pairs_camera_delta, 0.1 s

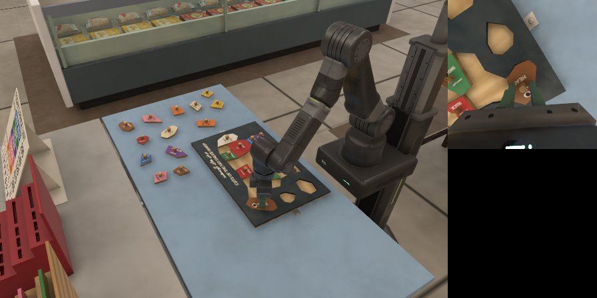R 130 176 1218, 2 76 64, -3 64 -76, 28. Base. Camera 945, -1 -77 -64

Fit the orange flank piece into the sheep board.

position x=+0 y=-23 z=-19 rotation rx=+0.0 ry=-0.1 rz=+0.1 | base forward=+0 left=+0 turn_left=+0.0
